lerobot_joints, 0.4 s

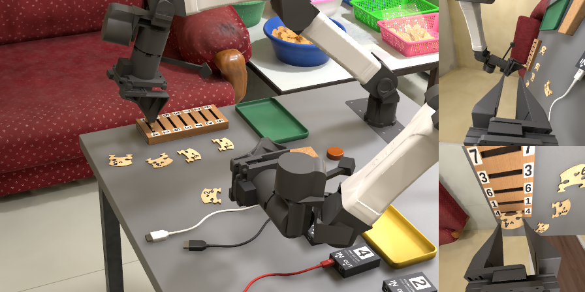R joints -9 50 47 66 92 -16, 555 -395 57, 28 -9 -96, -11 99 -12, 44. L joints 26 42 103 -58 28 92, 438 -72 138, 5 -100 2, 0 -2 -100, 28. Camera 890 871 797, -31 -79 -53, -94 35 2
{"right_j1.pos": -8.7, "right_j2.pos": 50.0, "right_j3.pos": 47.4, "right_j4.pos": 65.6, "right_j5.pos": 92.4, "right_j6.pos": -16.4, "right_grip.pos": 59, "left_j1.pos": 25.7, "left_j2.pos": 42.4, "left_j3.pos": 103.2, "left_j4.pos": -57.8, "left_j5.pos": 28.3, "left_j6.pos": 92.2, "left_grip.pos": 37}

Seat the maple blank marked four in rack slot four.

{"right_j1.pos": -8.7, "right_j2.pos": 50.4, "right_j3.pos": 47.3, "right_j4.pos": 65.4, "right_j5.pos": 92.5, "right_j6.pos": -14.3, "right_grip.pos": 52, "left_j1.pos": 25.7, "left_j2.pos": 42.4, "left_j3.pos": 103.2, "left_j4.pos": -57.8, "left_j5.pos": 28.3, "left_j6.pos": 92.2, "left_grip.pos": 37}
